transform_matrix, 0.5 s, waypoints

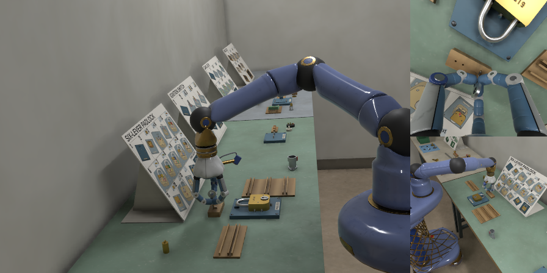R 455 -340 34, -1 0 -100, 39 92 0, 2, tips 0 -12 133, 7 3 133, -7 4 133. Base. Camera 707 1006 617, -18 -95 -27, -97 21 -10
matrix: -0.922 0.388 -0.009 0.455 0.388 0.922 0.001 -0.340 0.008 -0.003 -1.000 0.034; gripper: 0.002; thumb: 0.000 -0.012 0.133; index: 0.007 0.003 0.133; middle: -0.007 0.004 0.133
base: 0.000 0.000 0.000

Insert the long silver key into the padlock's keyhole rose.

matrix: -0.922 0.388 -0.009 0.451 0.388 0.922 0.000 -0.339 0.008 -0.003 -1.000 0.075; gripper: 0.000; thumb: 0.000 -0.009 0.131; index: 0.001 0.002 0.130; middle: -0.001 0.001 0.130
